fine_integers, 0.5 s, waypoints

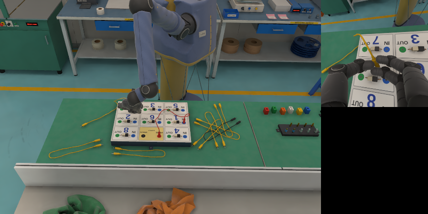R 250 -861 109, -52 25 -81, 68 70 -22, 0, tips 0 -11 159, 15 12 161, -15 1 155. Base. Camera 1166 -1550 1194, -50 53 -68, 71 70 2
24989,-86072,10900,-10317,-23015,-212,0,0,-1150,15866,1517,1199,16064,-1517,126,15548,0,0,0

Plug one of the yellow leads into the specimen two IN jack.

26018,-85211,8953,-10210,-22829,-340,0,0,-130,15179,1517,-290,15172,-1517,-67,15456,-8,-5,-2
